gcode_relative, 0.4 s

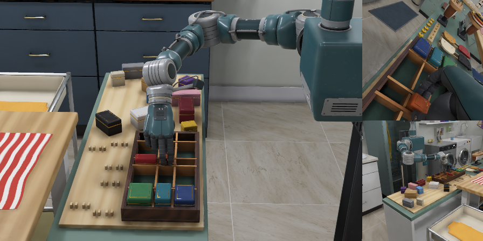R 464 76 867, -3 2 -100, -1 100 2, 26, tips 15 25 124, 24 66 125, 6 65 126, -10 43 56, -22 42 51. Base. Camera 411 1326 1647, 1 -88 -47, -100 -2 1

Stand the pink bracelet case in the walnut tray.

G91 G1 X-1.4 Y-15.7 Z38.9 A0.0 B0.1 C-6.3 S49.8
M100 (thumb) -0.1 -12.9 0.1
M100 (index) 0.2 13.2 0.1
M100 (middle) 0.0 14.2 0.1
M100 (ring) 0.3 -1.4 3.9
M100 (little) -0.4 -1.0 3.0
